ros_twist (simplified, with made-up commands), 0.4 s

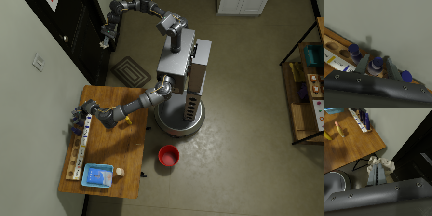R 647 -118 1017, 30 64 -71, 95 -18 24, 2. L 736 491 850, 68 39 -61, 50 -87 0, 48. Base. Camera -123 810 2344, 14 -35 -93, -97 -24 -5

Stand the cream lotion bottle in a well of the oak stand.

right_twist: {linear: {x: 0.000, y: 0.000, z: 0.000}, angular: {x: 0.00, y: 0.00, z: 0.00}}
right_gripper: {position: 0.000}
left_twist: {linear: {x: -0.170, y: 0.044, z: 0.083}, angular: {x: 0.00, y: 0.00, z: -0.02}}
left_gripper: {position: 0.077}
cmd_vel: {linear: {x: 0.000, y: 0.000}, angular: {z: 0.000}}
